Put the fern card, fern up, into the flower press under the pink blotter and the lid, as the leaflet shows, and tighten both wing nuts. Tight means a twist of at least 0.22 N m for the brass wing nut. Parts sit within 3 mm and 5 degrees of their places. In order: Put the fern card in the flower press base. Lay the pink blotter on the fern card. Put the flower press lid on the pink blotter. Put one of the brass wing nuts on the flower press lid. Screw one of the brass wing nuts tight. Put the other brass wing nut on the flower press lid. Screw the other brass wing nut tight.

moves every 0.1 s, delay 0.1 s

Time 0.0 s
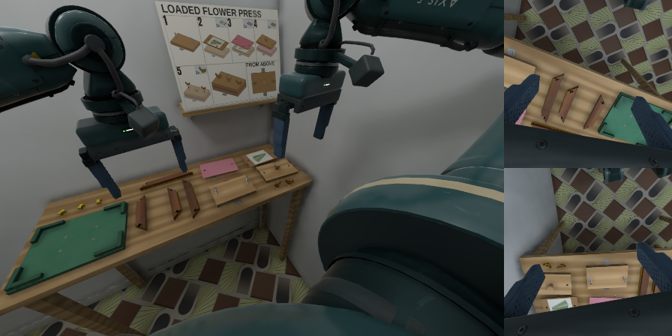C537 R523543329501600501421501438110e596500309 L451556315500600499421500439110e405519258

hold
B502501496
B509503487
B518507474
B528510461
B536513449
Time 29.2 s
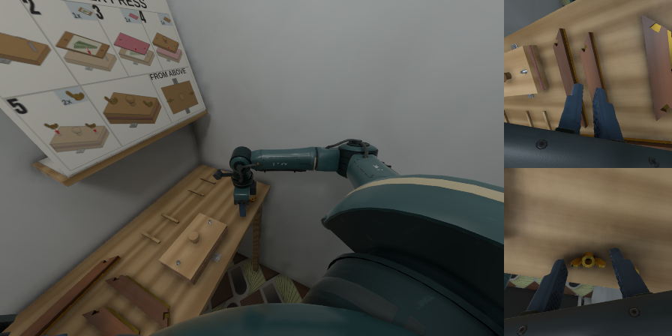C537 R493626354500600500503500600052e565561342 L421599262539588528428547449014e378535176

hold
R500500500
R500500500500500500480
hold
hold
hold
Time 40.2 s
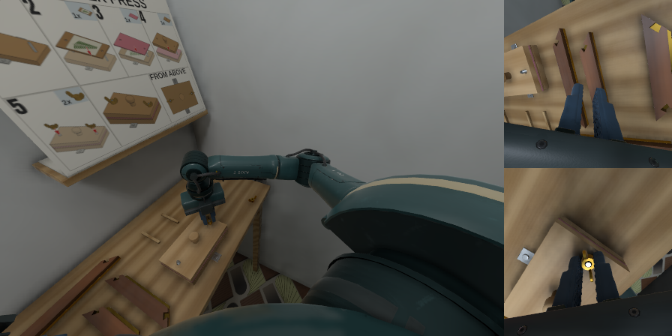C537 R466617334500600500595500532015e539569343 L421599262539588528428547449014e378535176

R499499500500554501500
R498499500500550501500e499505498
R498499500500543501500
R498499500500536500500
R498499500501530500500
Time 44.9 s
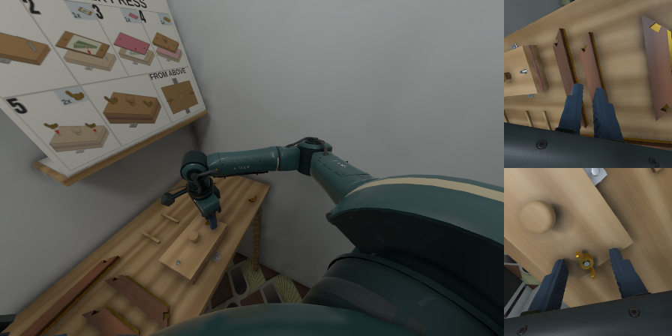C537 R466617334500600500436500577050e539561345 L421599262539588528428547449014e378535176

R500500500500500500460
R500500500500500500500
hold
hold
hold
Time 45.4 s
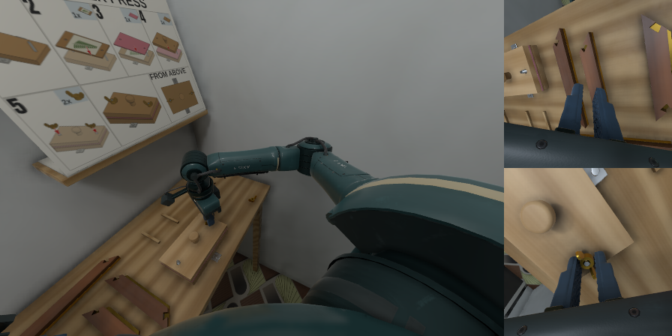C537 R466617334500600500437500577015e539561345 L421599262539588528428547449014e378535176

hold
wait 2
R499500502501512500500
R499500502501523500500
R498500501500528501500
R498500501500529501500
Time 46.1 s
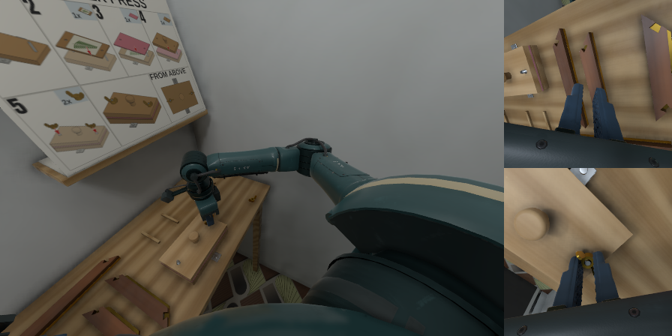C537 R466617334501600500453500588014e539562345 L421599262539588528428547449014e378535176

R499500501500530501500
R499500502501529500500
R499500501501522500500
R500500500500499500504
hold
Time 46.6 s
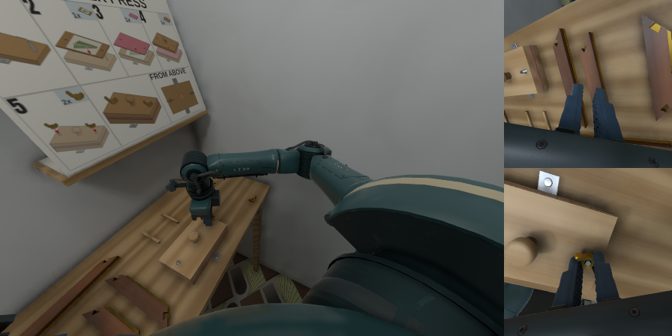C537 R466617334500600500493500600015e539564345 L421599262539588528428547449014e378535176

hold
hold
hold
R500500500500500500512
hold
hold
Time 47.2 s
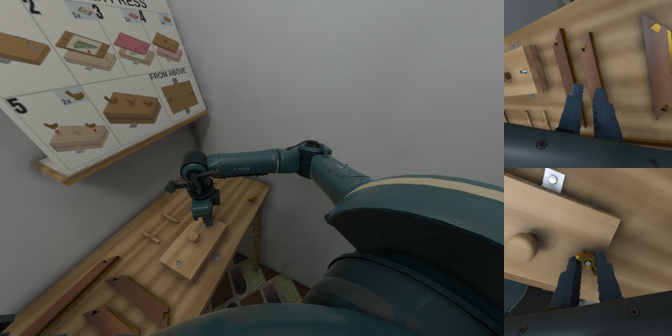C537 R466617334500600500486500599023e539563345 L421599262539588528428547449014e378535176

hold
R500500500500500500526
R500493500
R501483501
R507480507501506500500
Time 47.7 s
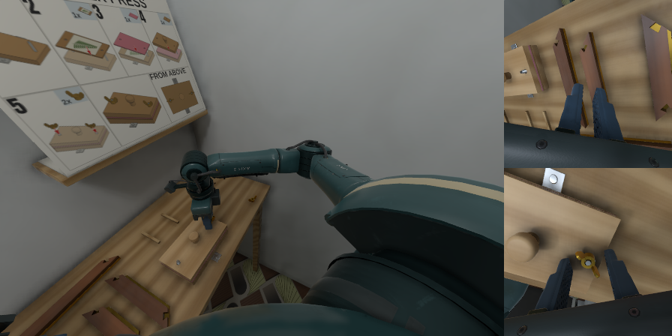C537 R466616334500600500486500599044e539563345 L421599262539588528428547449014e378535176

R517484515500513500500
R528493526500522500500
R537503535500529500500
R541509539500533500500
R542509540499534500500
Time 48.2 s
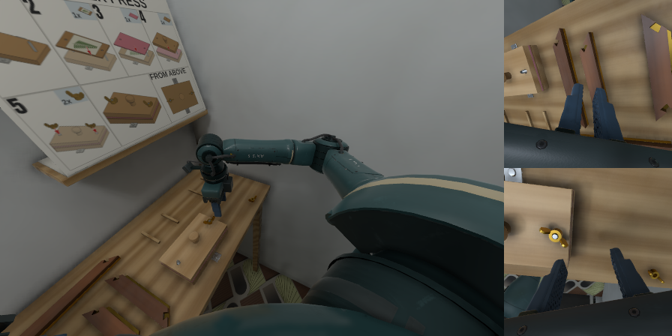C537 R477610344500600500516500599052e551559345 L421599262539588528428548449014e378535176

R540510537499534500500
R537513535500534500500
R529515528500531500500
R520515520500526500500
R511511511500517500500
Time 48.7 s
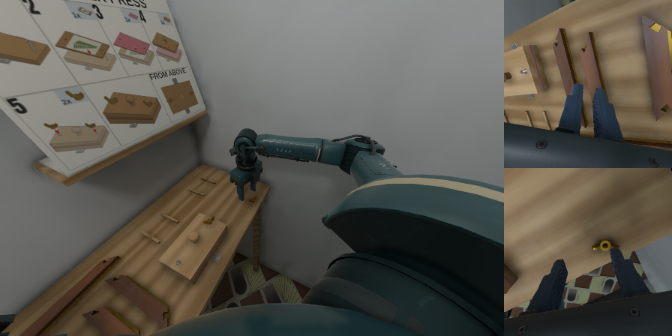C537 R498616363500600499570500571052e568559341 L421599262539588528428547449014e378535176

R504505504501507500500
hold
hold
R501505500
R502511500
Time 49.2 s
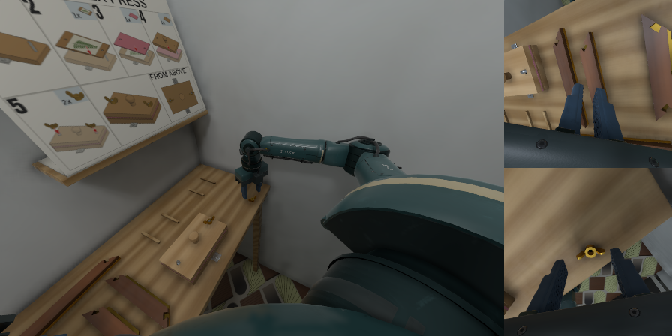C537 R501619366500600500580500559052e570559341 L421599262539588528428547449014e378535176

R502514500
R501514500500501500500
R500513500
R500510501
R499505501
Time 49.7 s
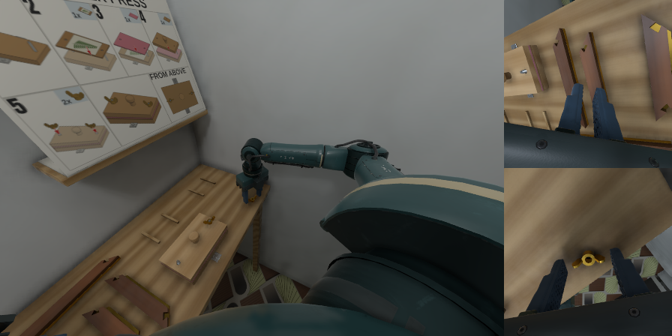C537 R501625366500600500581500559052e570561340 L421599262539588528428547449014e378535176

hold
hold
R500500499500500500480
hold
hold
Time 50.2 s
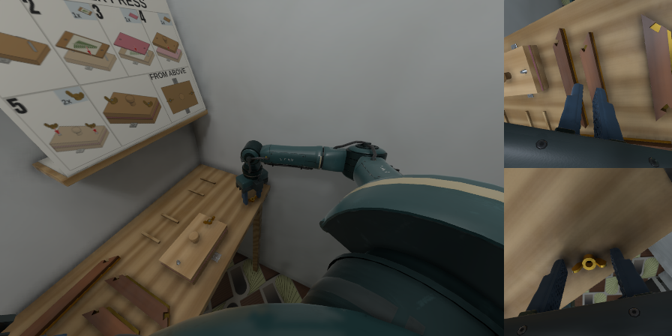C537 R501627366500600500581500559048e570562340 L421599262539588528428547449014e378535176

hold
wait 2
R500500501500500500493
R500500501500500500504
R500500500
hold
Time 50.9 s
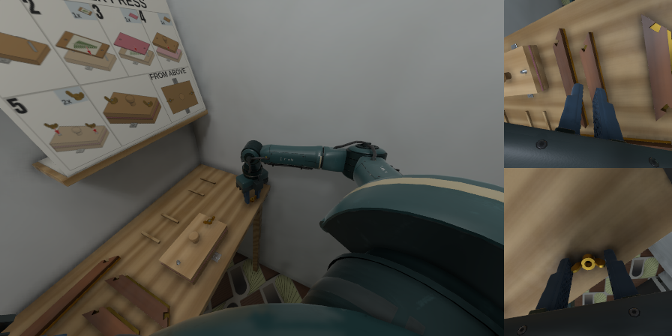C537 R501627366500600500581500559039e570562340 L421599262539588528428547449014e378535176

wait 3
R500492499500498500500
R499482497500496500500
R494471492500488500500
R490466486500479500500
R484465479500472499500
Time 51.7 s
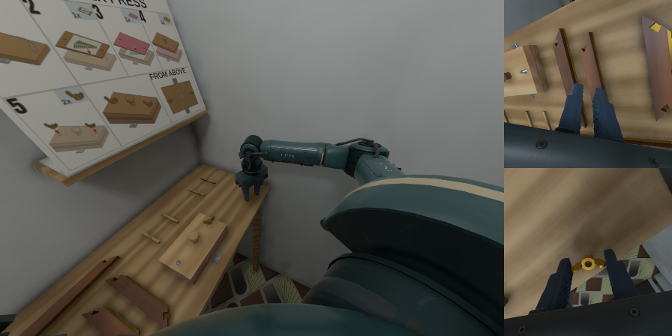C537 R500620364500600500576500566039e570560340 L421599262539588528428547449014e378535176

R480469474500469499500
R474480467500467500500e480495508
R470490461500466500500
R467496457500466499500
R466498457500467500500
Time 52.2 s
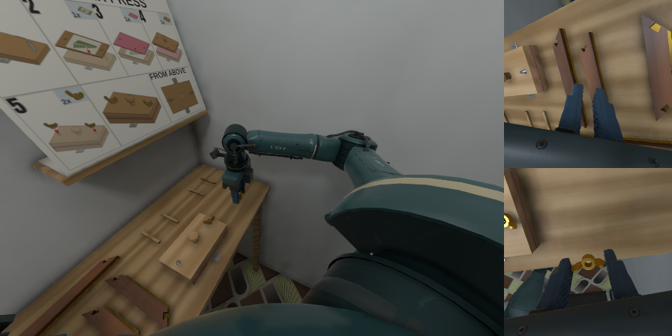C537 R488607349500600500528500596039e561557344 L421599262539588528428547449014e378535176

R466499457500467500500
R467499457500467500500
R466499456500466500500
R466499456500466500500
R466499458500467500500
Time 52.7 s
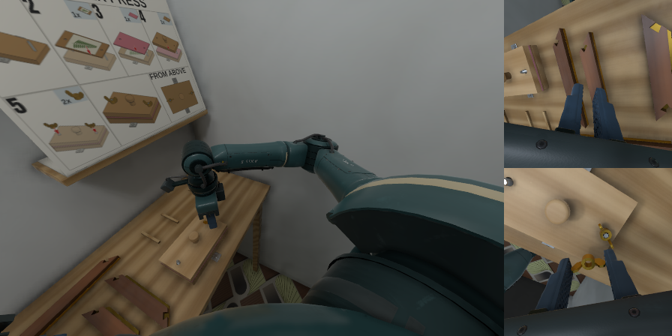C537 R469606325500600501466500594039e540560346 L421599262538588528428547449014e378535176

R468500459500467500500
R473505465500467500500
R479509474500468500500
R486511483499472500500
R492511490499478500500
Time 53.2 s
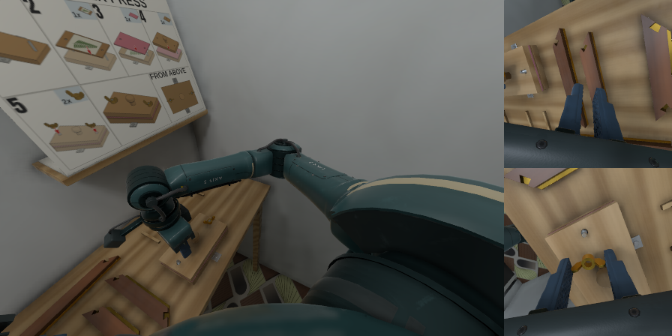C537 R454608306500600501418500557039e518561342 L421599262539588528428547449014e378535176

R497508495500488500500
R499503499500496500500
hold
hold
R499502499
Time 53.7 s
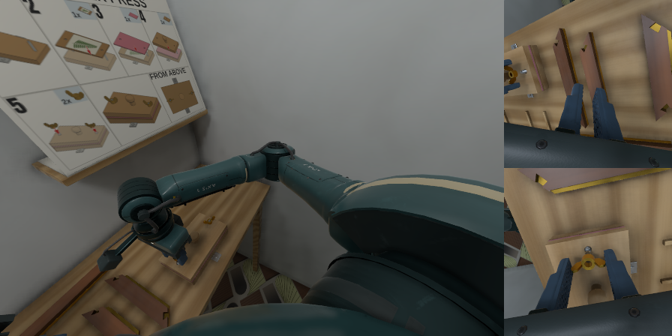C537 R452611303500600500408500539039e515561340 L421599262539588528428547449014e378535176

R498505499
R499507499
R499507500
R500507500
R500507499
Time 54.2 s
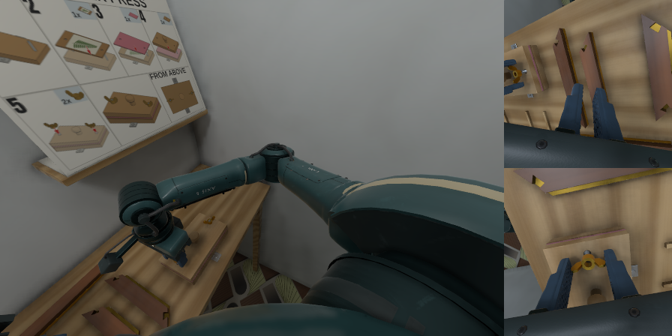C537 R451613303500600500408500539039e515562340 L421599262539588528428547449014e378535176

R500506499
R500508499500503500500
R500507499499519500500
R501505499499537500500
R500501501500546501500
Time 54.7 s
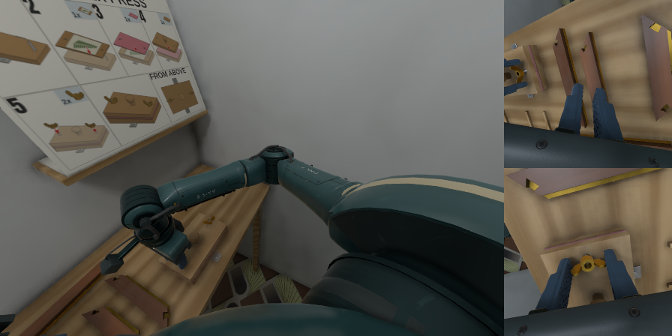C537 R451616303500600500413500549039e515564340 L421599262539588528428547449014e378535176

R499500501500547500500
R499500500500547500500
R499500500500544501500
R499500500500528501500
R499500500500510500500
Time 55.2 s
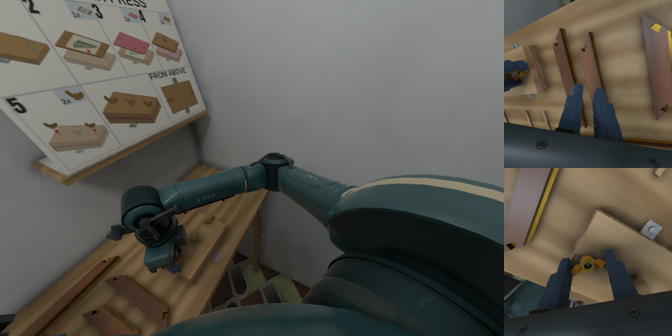C537 R451616303500600500479500598038e515569338 L421599262539588528428547449014e378535176

R499500500500502500500
hold
hold
R499500500499499501512
hold
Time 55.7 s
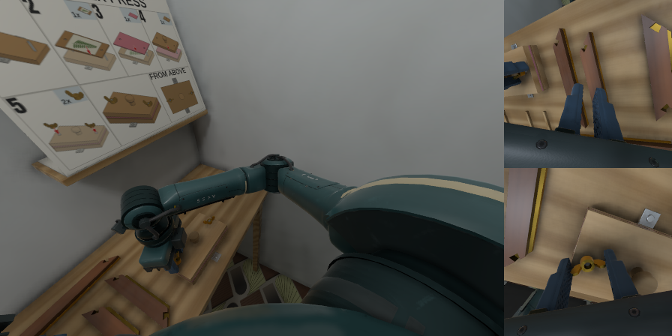C537 R451616303501600501489499599038e515569338 L421599262539588528428547449014e378535176

hold
hold
R502500500
R511499499
R519498495
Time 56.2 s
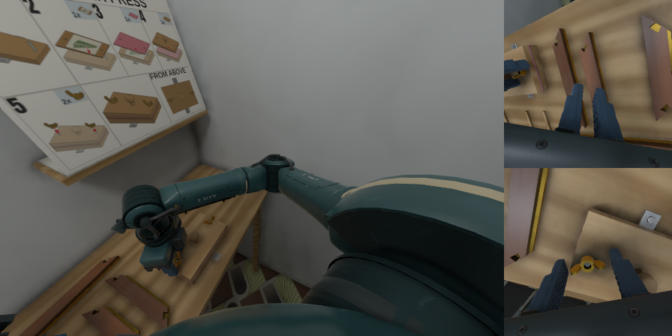C537 R451616303500600500488500599050e516569338 L421599262539588528428547449014e378535176

R517498480501500500500e502494503
R509500467e487495497
R494500470
R483500483
R476500495
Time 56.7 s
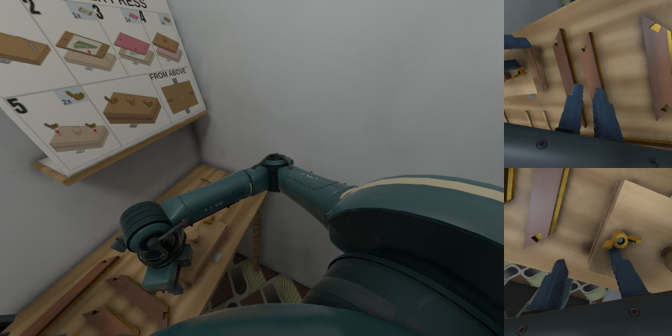C537 R456615292500600501488499599050e514569338 L421599262539588528428547449014e378535176

R475500501
R481500515
R493500526
R507500524
R518500515500500500500
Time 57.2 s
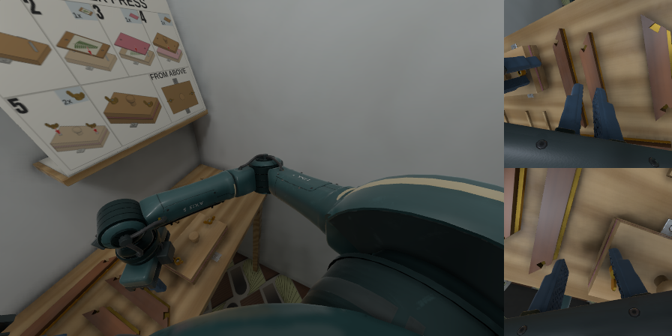C537 R447615296500600500488500599050e509567336 L421599262539588528428547449014e378535176

R525501506
R526501499
R519501486
R507501475
R493500476
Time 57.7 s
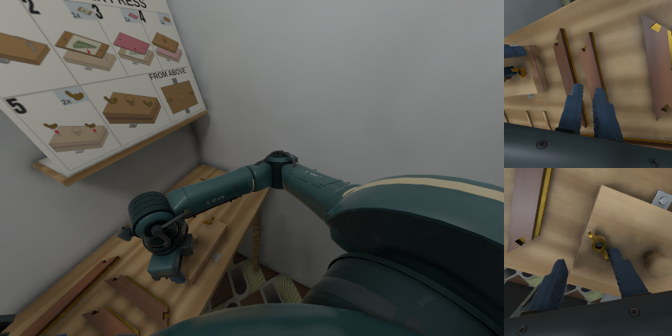C537 R457615298500600500488500599051e518568339 L421599261539588528428547449014e378535176

R482500484
R475500493
R474500500
R481499514
R493499526
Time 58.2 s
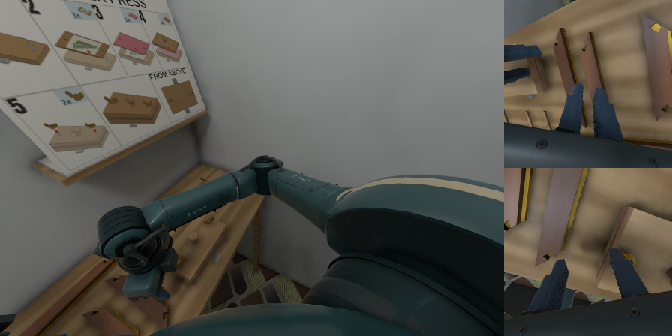C537 R449616291500600500488500599050e508568335 L421599262539588528428547449014e378535176

R506500524
R517500515
R524501506
R526501500
R519501486
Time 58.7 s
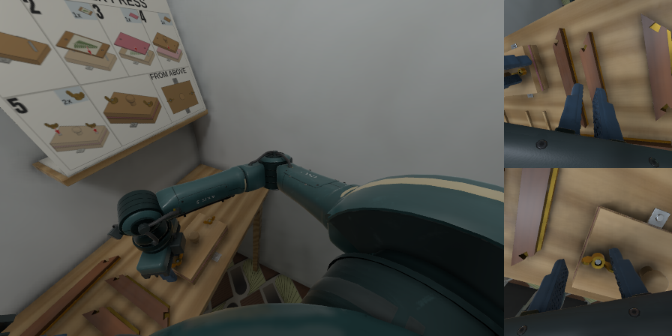C537 R453616300500600500488500599050e516567339 L421599262539588528428548449014e378535176

R507501474
R493501476
R482500484
R475499493
R474499499
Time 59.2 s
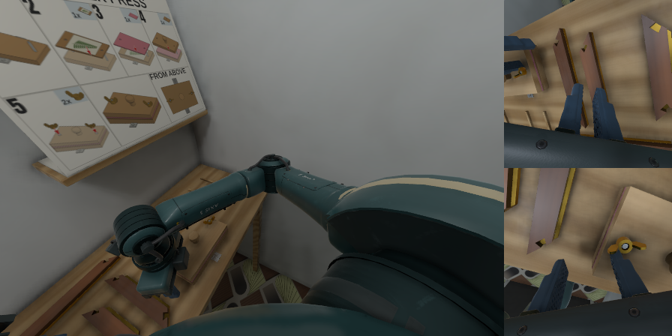C537 R454616292501600501488499599051e512569337 L421599262539588528428547449014e378535176

R481500514
R492500526
R506500524
R517500516
R525501506
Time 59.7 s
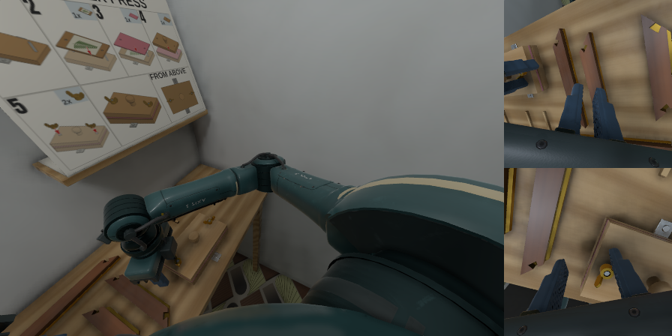C537 R448616298500600500488500599050e511567337 L421599262539588528428547449014e378535176

R526501499
R519501486
R507500475
R493500476
R482500484
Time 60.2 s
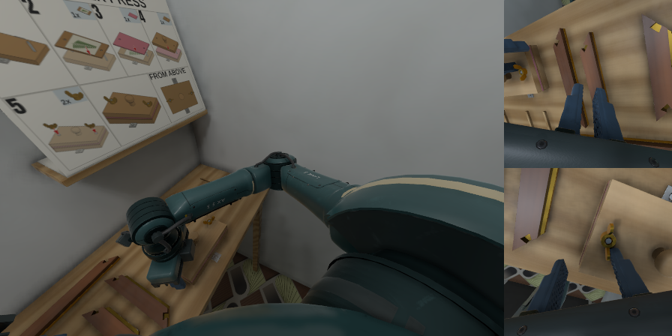C537 R458616295500600500488500599051e517568338 L421599261539588528428547449014e378535176

R475500493
R474500500
R481500515
R492500526
R506500523
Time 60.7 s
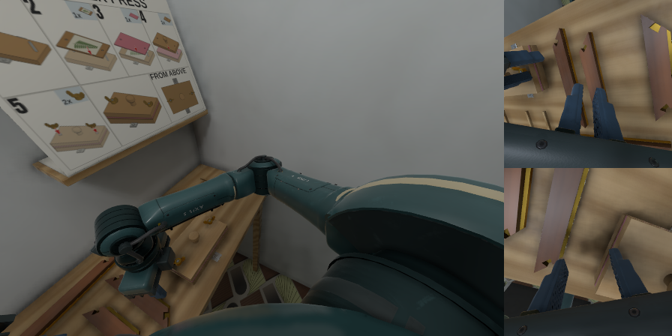C537 R448616293501600500488500599050e508568335 L421599262539588528428547449014e378535176

R518500515
R525500506
R525501501
R518501496
R507501494500500500494
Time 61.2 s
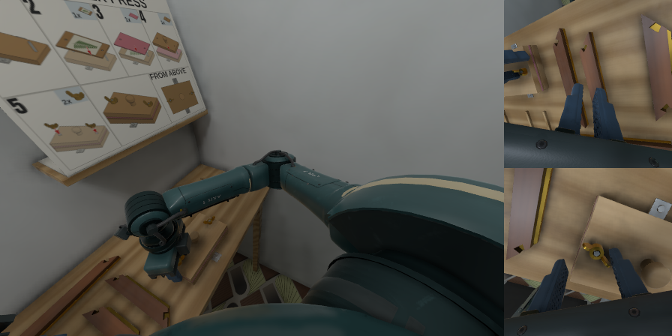C537 R456616300500600500488500599050e518567339 L421599262539588528428547449014e378535176

R493500502
R483500512499500500482
R483500513
R489500507500500500500
R495500502
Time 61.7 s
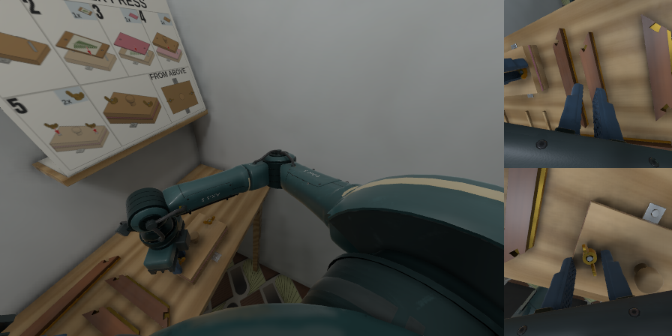C537 R453617302500600500488500599030e517567339 L421599261539588528428547449014e378535176

hold
hold
R500500500500500500479
hold
hold
hold
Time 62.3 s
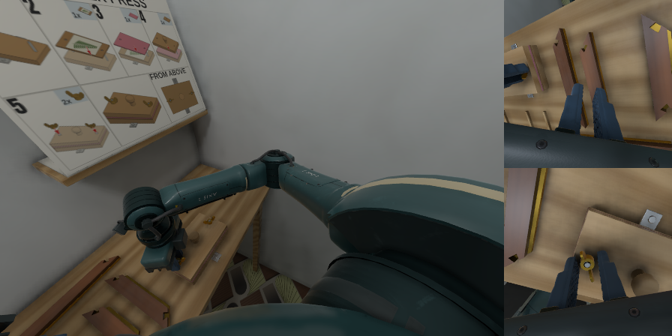C537 R451617303500600500488500599019e516566339 L421599262539588528428547449014e378535176

hold
hold
R500500501500504500500
R500500501500523500500
R500500501500544500500
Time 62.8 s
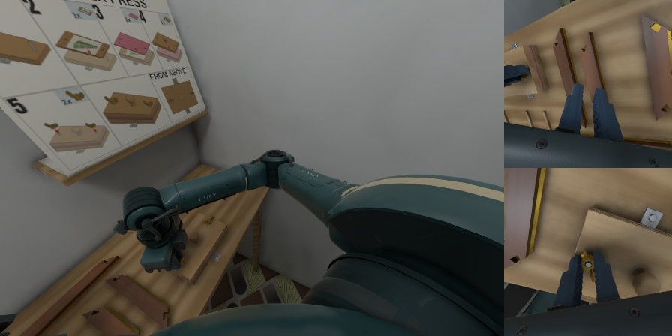C537 R451617303500600500494500600015e516567339 L421599262539588528428547449014e378535176

R500500501500555500500
R500500501500556501500e500505498
R500500500501554501500
R500500500500550500500
R499500500500543500500e499500499
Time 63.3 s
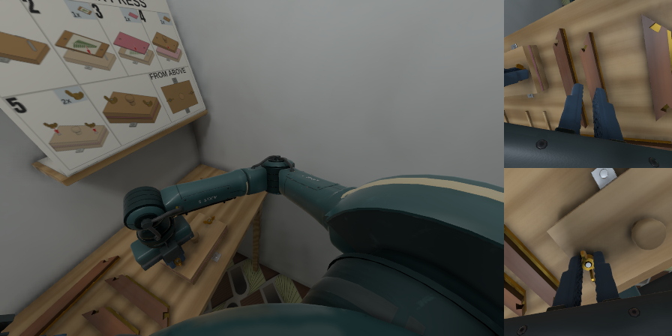C537 R451617303500600500579500562015e516570338 L421599262539588528428547449014e378535176

R499500500500536500500e500493503
R499500500500530501500
R499500500500525501500
R499500500500520501500
R498500499500516501500
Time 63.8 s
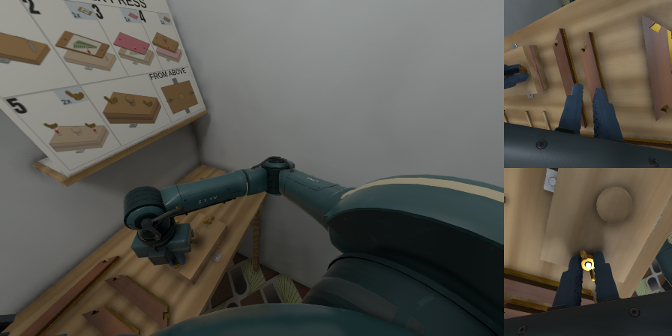C537 R452617303500600500600500508015e516571337 L421599262539588528428547449014e378535176

R498500499500509500500
R498500499500503500504
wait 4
R500500500500500500500
hold
hold
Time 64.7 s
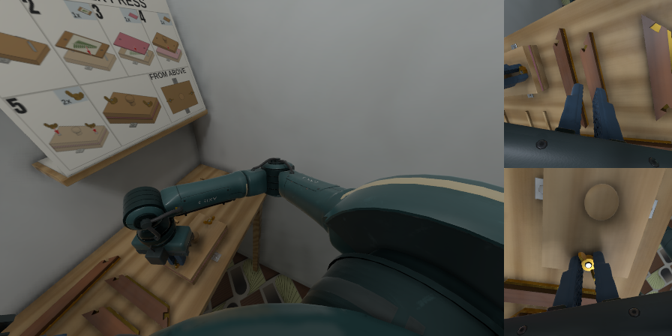C537 R452617303501600500600499495014e516572337 L421599262539588528428547449014e378535176

hold
R499500500500499500536
hold
R500500500500500500500
hold
hold
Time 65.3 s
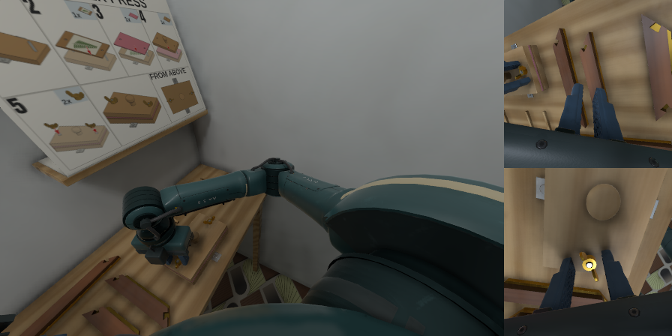C537 R452617303501600500600499496038e516572337 L421599262539588528428547449014e378535176

hold
R500500500500495501500
R499500499499482501500
R499500499499469500500
R499500500500460499500
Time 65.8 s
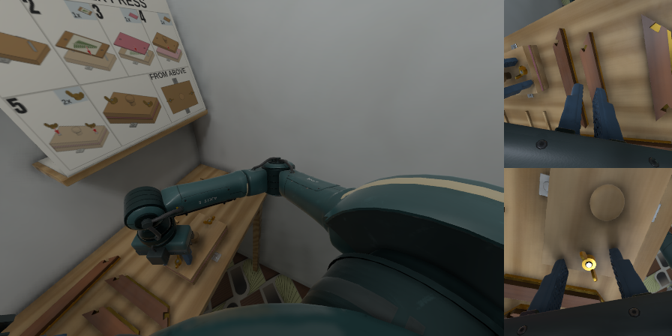C537 R451617303500600500600500507050e516571337 L421599262539588528428547449014e378535176

R500500500500456500500
R500500500500454500500
R500500500500453500500
R500500500500453500500
R500500500500454500500
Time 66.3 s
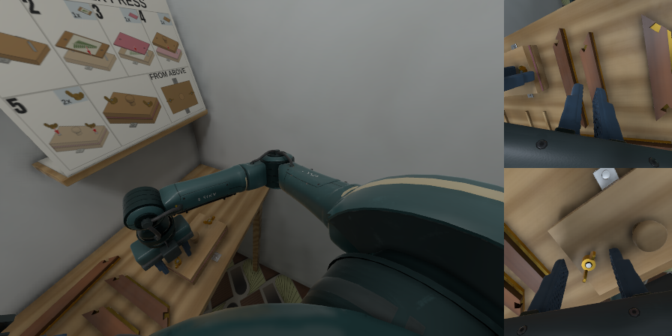C537 R451617303500600500564500576050e516566339 L421599262539588528428547449014e378535176

R500500500500454499500
R500500500500453499500
R500500500500453500500
R500500500500454500500
R500500500500453499500
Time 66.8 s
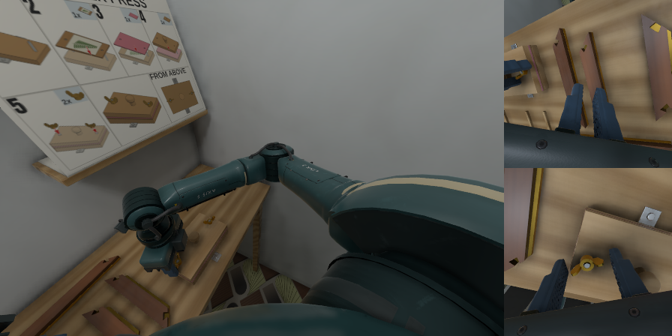C537 R451617303500600500484500599050e515561340 L421599262539588528428547449014e378535176

R500500499500453499500
R500500500500454500500
R500500500500454500500
R500500500500454499500
R500500500500455499500
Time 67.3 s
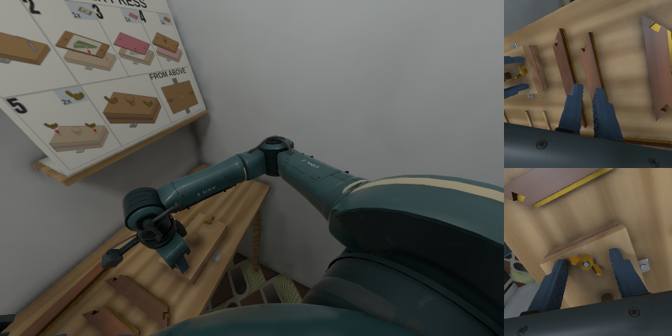C537 R451617303500600500415499553050e515557341 L421599262539588528428547449014e378535176

R500500500500461499500
R501500500500471499500
R500500500500485500500
hold
hold
